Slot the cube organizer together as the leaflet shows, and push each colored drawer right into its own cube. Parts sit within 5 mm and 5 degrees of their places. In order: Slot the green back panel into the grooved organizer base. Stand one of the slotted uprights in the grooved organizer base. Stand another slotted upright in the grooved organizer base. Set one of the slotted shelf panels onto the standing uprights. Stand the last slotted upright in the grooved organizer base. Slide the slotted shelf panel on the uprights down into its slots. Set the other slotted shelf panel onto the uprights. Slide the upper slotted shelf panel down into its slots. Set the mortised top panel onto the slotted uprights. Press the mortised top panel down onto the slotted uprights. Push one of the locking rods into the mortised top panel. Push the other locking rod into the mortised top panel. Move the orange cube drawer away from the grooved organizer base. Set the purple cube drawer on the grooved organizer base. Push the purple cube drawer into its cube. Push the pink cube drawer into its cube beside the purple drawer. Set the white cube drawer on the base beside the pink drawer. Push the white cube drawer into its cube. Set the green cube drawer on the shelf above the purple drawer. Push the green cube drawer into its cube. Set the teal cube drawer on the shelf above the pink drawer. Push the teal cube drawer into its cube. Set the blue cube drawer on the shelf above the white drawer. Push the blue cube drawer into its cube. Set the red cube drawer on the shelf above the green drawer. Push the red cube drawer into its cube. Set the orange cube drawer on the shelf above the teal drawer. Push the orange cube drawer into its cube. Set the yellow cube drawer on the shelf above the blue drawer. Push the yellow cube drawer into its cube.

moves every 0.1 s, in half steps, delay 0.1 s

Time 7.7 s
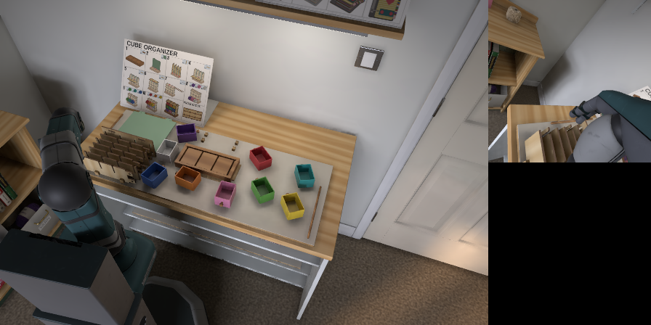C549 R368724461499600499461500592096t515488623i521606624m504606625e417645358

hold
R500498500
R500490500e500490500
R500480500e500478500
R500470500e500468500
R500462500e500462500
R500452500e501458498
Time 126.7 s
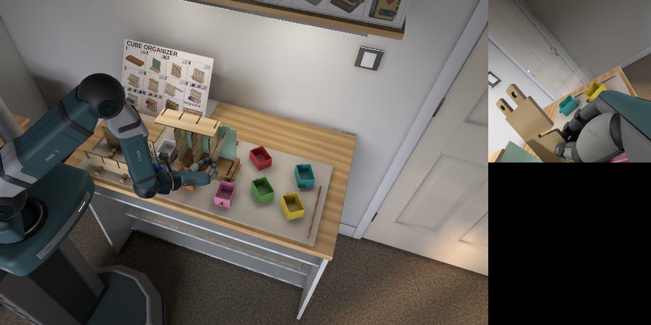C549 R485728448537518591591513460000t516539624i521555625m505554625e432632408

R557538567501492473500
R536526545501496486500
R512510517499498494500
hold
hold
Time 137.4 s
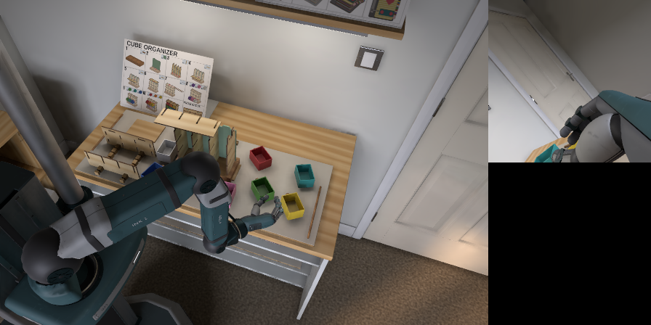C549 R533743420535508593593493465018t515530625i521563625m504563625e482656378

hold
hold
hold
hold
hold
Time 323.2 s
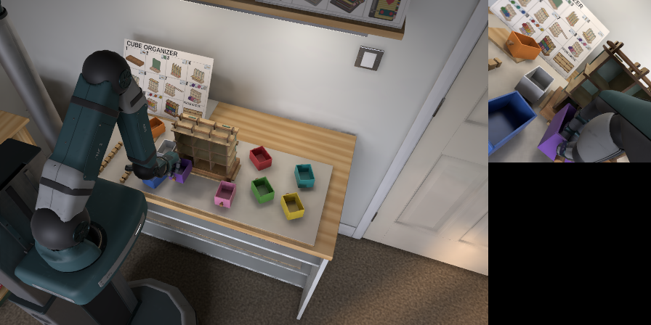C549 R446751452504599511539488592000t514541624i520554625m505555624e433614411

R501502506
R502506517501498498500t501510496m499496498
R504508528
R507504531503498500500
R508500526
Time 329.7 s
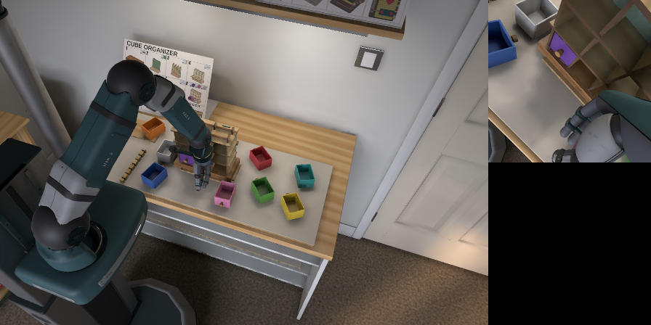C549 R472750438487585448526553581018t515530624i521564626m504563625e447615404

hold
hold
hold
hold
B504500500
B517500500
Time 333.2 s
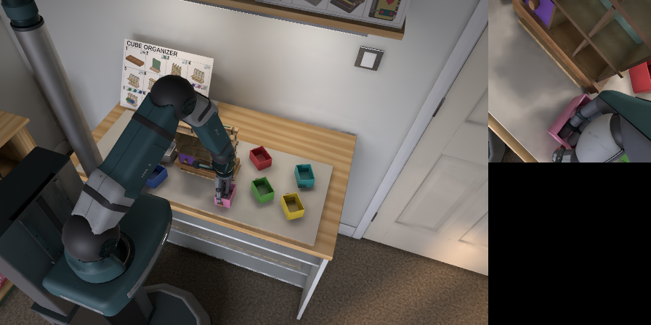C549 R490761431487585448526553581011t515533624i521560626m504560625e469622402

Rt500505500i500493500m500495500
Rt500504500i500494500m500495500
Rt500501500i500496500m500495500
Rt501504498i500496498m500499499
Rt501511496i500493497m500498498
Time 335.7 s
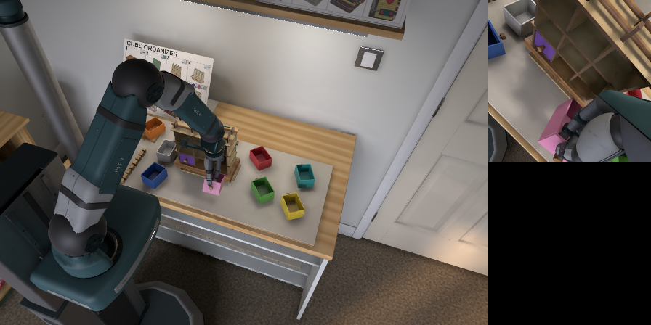C549 R476739436487585448526553580000t515540623i522553625m505555625e448608397

B464500500
B479500500
hold
hold
hold
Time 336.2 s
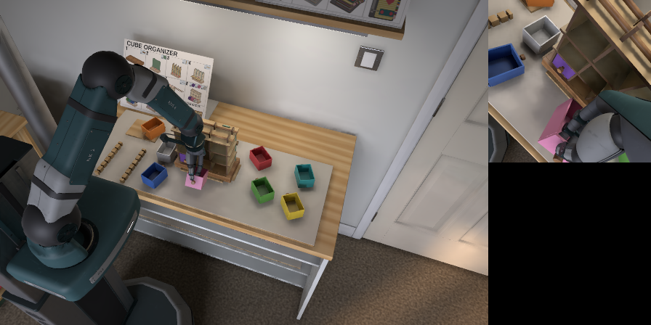C549 R467740440487585448526553581000t515540623i522553625m505555625e438608401

hold
R496502502504502498500
R489522511524506486500
R477542523546512473500
R466550527557514469500
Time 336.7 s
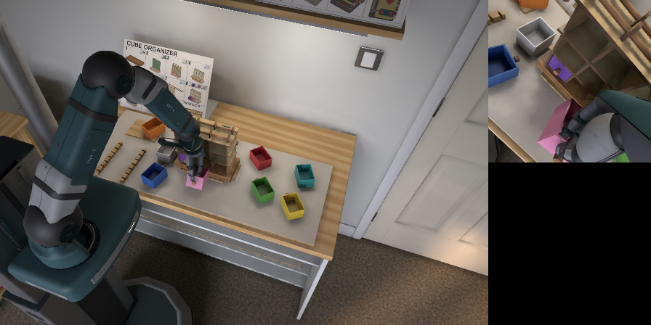C549 R465744443494593463535537586000t515540623i522553625m505555625e437608401

R468548525559512473500
R481530515539508482500t502512496m500495497
hold
R496502502504500498500
hold
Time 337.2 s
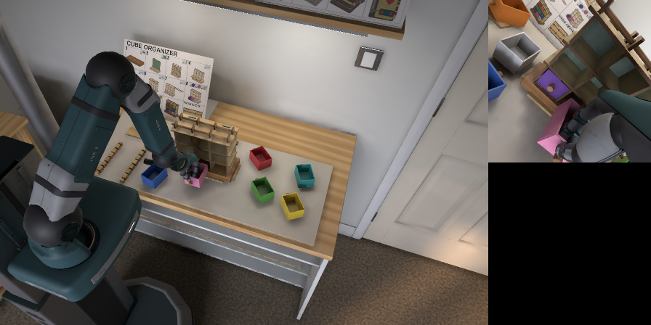C549 R462751447506599490543506590000t515540624i522553625m504555624e437611406

hold
R503506510
R505510519503500500500
R509508525
R510504526503500500500
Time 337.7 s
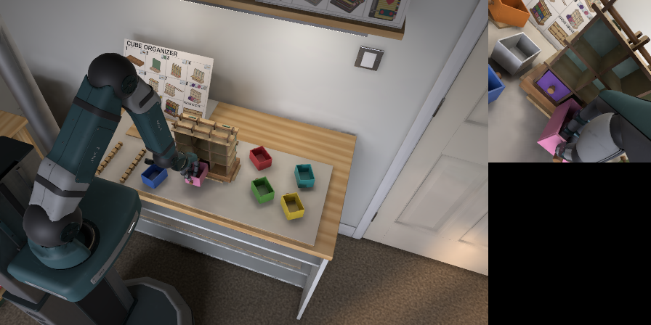C549 R463753451506599491543505590000t515540624i522553625m504555624e438614407

R509502525
R508500526503498500500
R506500525504498498500
R506502522507500498500
hold
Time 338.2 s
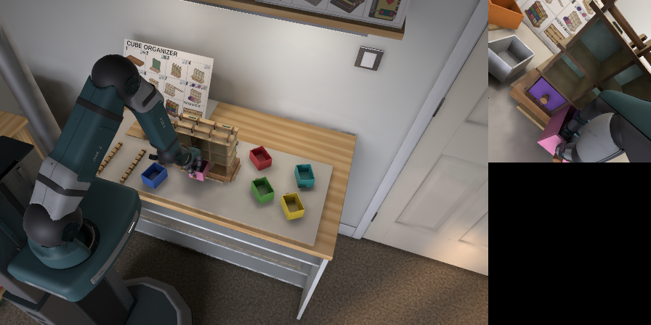C549 R465753457507600494542502591000t515539624i522553625m504555624e438616410

R502500504
hold
Rt503512495
Rt502509497i499493497m500497499
Rt501503499i500498499m500499500
Rt500499500i500501500m500501500
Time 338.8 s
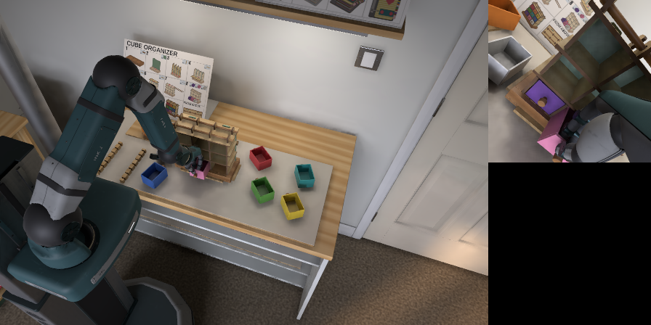C549 R465753458507600495543501590000t515539624i522553625m504555625e438616410

Rt500497500i500503500m500503500
Rt500496500i500504500m500505500
Rm500504500
Ri500505500m500502500
Rt500498500m500501500
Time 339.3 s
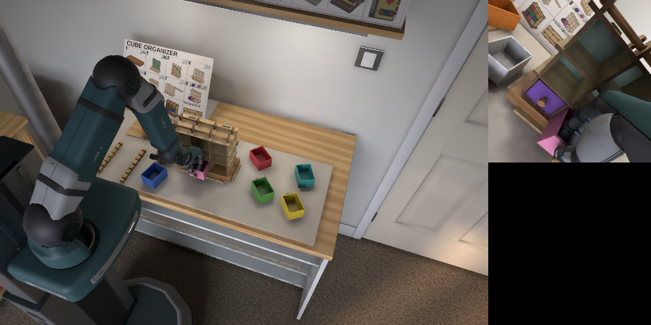C549 R465753458507600495543501590008t515535624i522557625m504560625e438616410

R498496499
R497480490500498497500
R492464478
R481468452500498497500
R472488432501500496500
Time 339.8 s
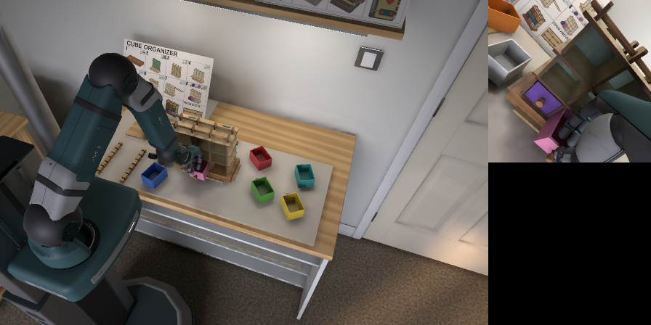C549 R464748455509600495542500591012t515534624i522560625m504560625e436611406

R472520435502500497500i499500500
R480548451504500495500
R488576473504500495500
R496586489504500498500
R500558497
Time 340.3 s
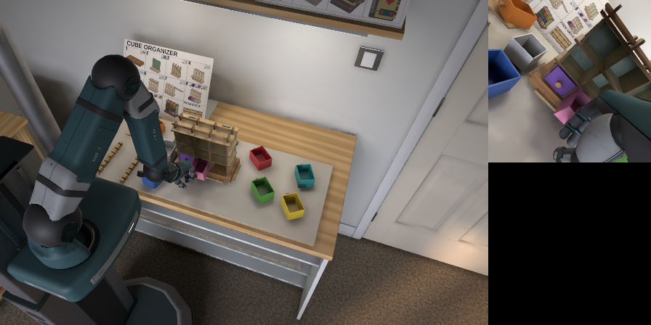C549 R458759443512599498541496591012t515534624i521560625m504560625e441622413

R501522498
hold
hold
R503498515510502497500
R508494532516502495500
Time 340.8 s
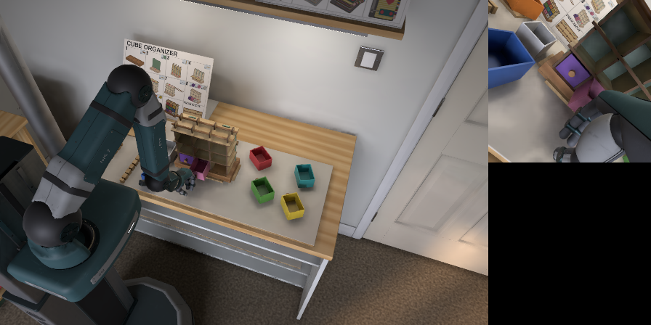C549 R459764443513599500542495591012t515533624i521560625m504560625e443625414

R512490540515500494500t500499501m500501501
R514490541514500495500
R514492541512500497500
R514494541511500496500
R510496533508500496500
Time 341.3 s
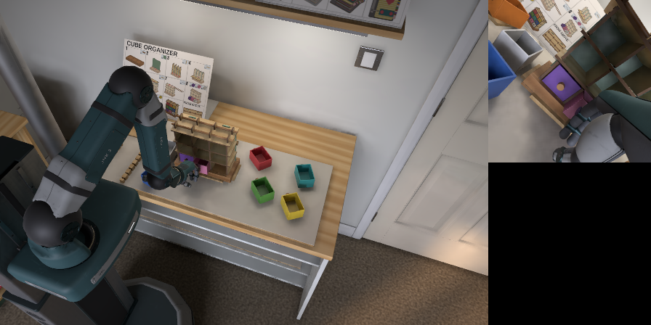C549 R462762454517598512542482589013t515532625i521560625m504561626e442628417

R507496523507500498500
R505496514
hold
R500500500
hold
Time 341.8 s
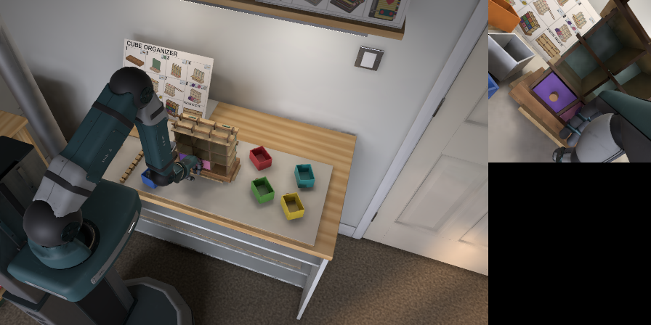C549 R464761458519597516542478588013t515532625i521560625m504561626e442628417

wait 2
R487480485480490500500t500498500i500503500m500503500
R475460473461476498500
R467456484455460490500
R464466505457446484500
R464472520458438480500
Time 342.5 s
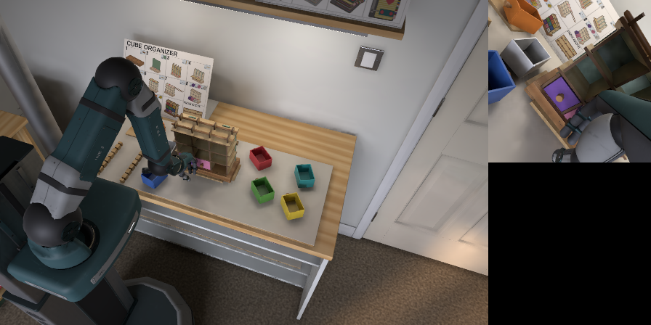C549 R459755454522597495521500598018t515531625i521563625m504564626e435616411

R462474523460432479500
R459474524462430481500
R460476522464430482500
R462476523465428483500
R460476522468428485500
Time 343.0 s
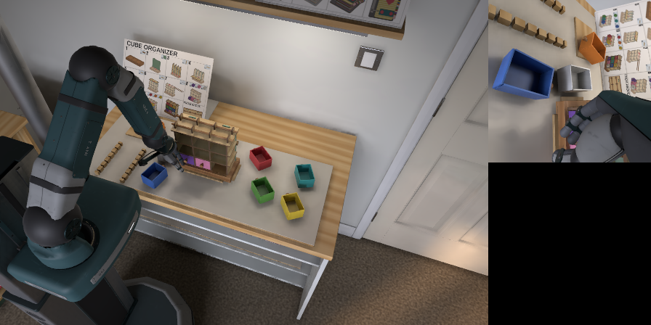C549 R450748460547587484464535587018t515531625i521563625m504564626e425610411

R461476521470426487500
R463478522470426489500
R466484527470426489500
R470492535471424492500
R473502545471422495500
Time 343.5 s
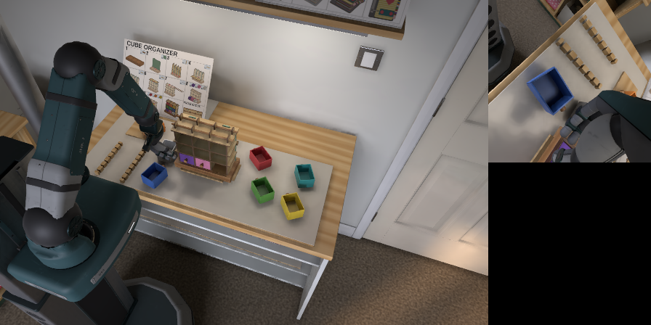C549 R443743466562579497429557540018t515531625i521563625m504564626e419610412

R475510554471422498500
R480514558472422501500
R483514561474424505500
R483514561474424508500
R482514562474424510500
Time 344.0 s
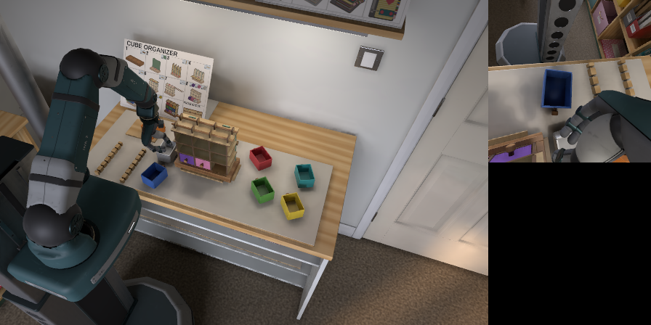C549 R436745482554582522427558463018t515531625i521563625m504564626e416625425

R484516563475426513500
R484516563477428517500
R485514565477428520500
R485512562478434521500
R489508540486458515500
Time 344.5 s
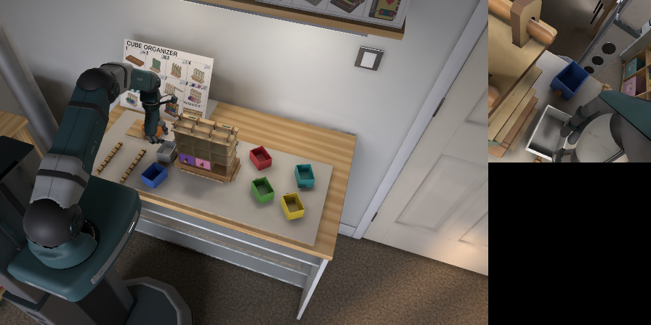C549 R432749498526592528459537417018t515531625i521563625m504564626e415644434

hold
hold
hold
B501500500
B509500500
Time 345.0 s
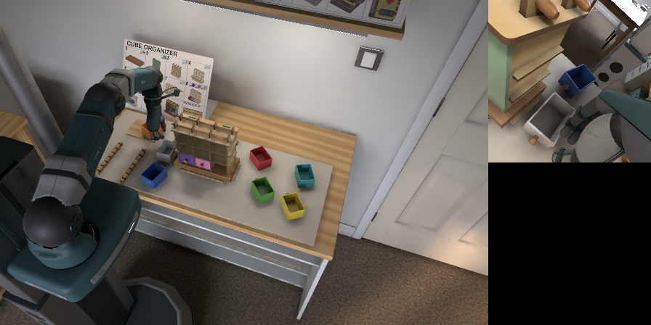C549 R430750503514595526473529408018t515531625i521563625m504564626e415654436

B520500500
B526500500
B522500499
hold
hold
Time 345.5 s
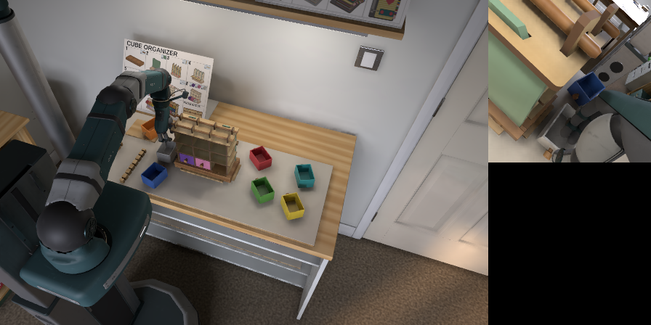C549 R440750499514595526472530409018t515531625i521563625m504564626e424654433

hold
hold
hold
R500526500
R500548500
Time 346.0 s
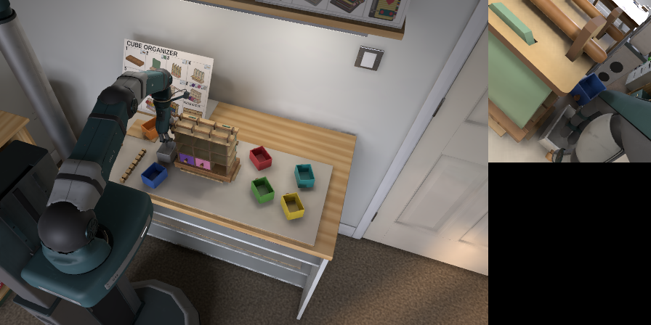C549 R439751499514595527473530409018t515531625i521563625m504564626e424656434

R502552501
R503540500
R500522497
R498506499
hold
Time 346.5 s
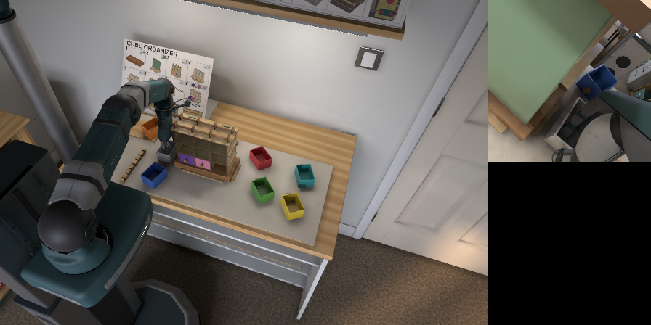C549 R439761499514595526472529408018t515531625i521563625m504564626e424663434

R500500500
Rt500507500i500496500m500494500
hold
Ri500496500m500494500
Rt500506499i500495500m500494499
Rt500505499m500494499
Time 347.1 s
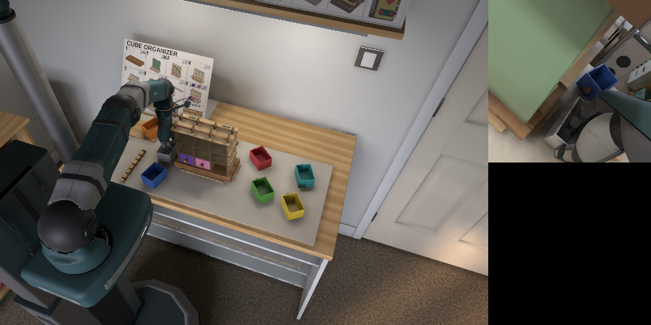C549 R439761499514595526473530408005t515537625i521559625m504557626e424663434

Rt500505500i500495500m500494500
Rt500499500i500495500m500500499
Ri500495500m500501499
Rt501507498i500498499m500497499
Rt501514496i500496498m500495499
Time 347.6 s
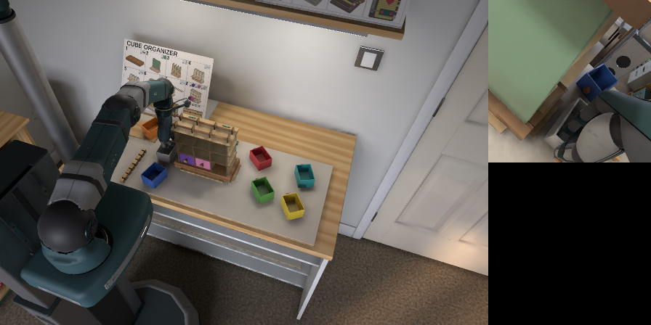C549 R439761499514595526473529408003t515537625i521554626m504555625e424663434

Rt502520493i500493496m500493498
Ri499491496
Rm500493497
hold
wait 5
R499482502
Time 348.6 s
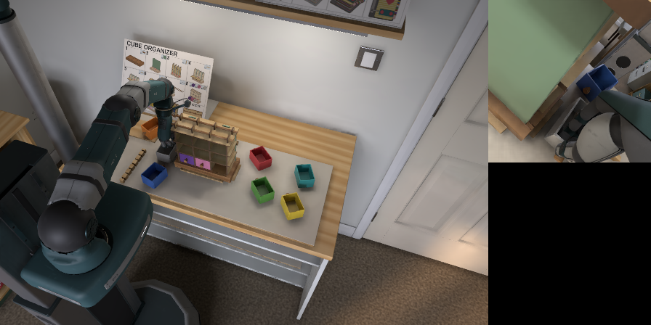C549 R439761499514595526473529408000t515540624i520554625m503554626e424663434

R499464502
R500448500
R500438497
R500422500
R500418500
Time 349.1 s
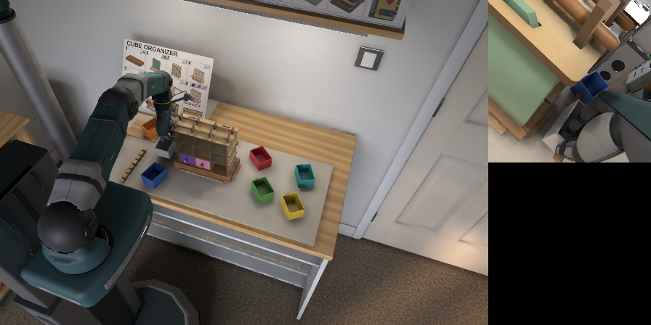C549 R439751500514595527473530409000t515540624i520554625m503554626e424655433

R500446497
R501478498t501516494m501492496
R500498500
hold
R498492499
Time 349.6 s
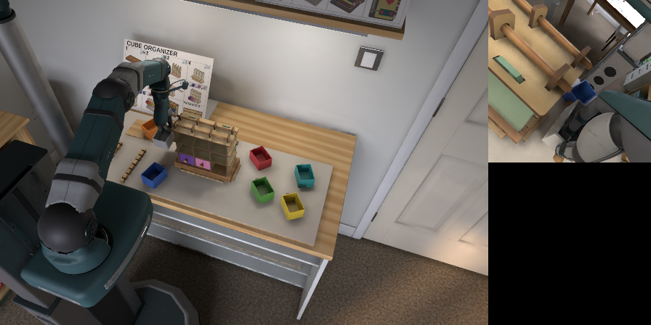C549 R439740500514595526473530408000t515540624i520554625m504554626e424647432

R499454494498504499500
R500412490497506498500
R499388489497508498500
R500388487497510498500
R499392484496512495500
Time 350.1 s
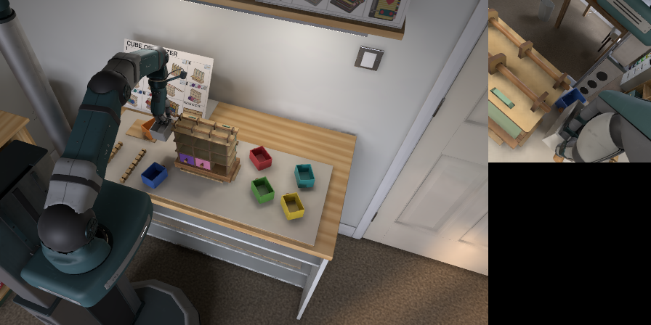C549 R439721498517595524469529409000t515540624i520554625m504554626e423635427

R499400479499516494500
R498416460506526489500
R495436438512540484500
R494458417520554480500
R494474407526566480500
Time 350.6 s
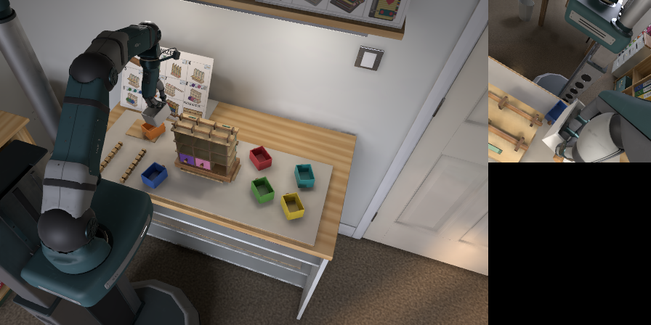C549 R438699487533592524450538422000t515540624i520554625m504554626e420612412

R495490412526570482500
R495504425525572487500
R496524446520572490500
R495538464518572493500
R494546472518574496500t500516494m501491495
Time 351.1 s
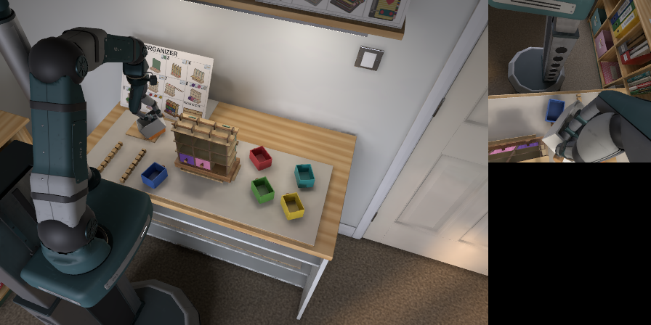C549 R437700468558581513423559476000t515540624i520554625m504554626e418597395

R494548475518574499500
R494548475519574502500
R494548478519576505500
R494548478519576508500
R496548476521576509500
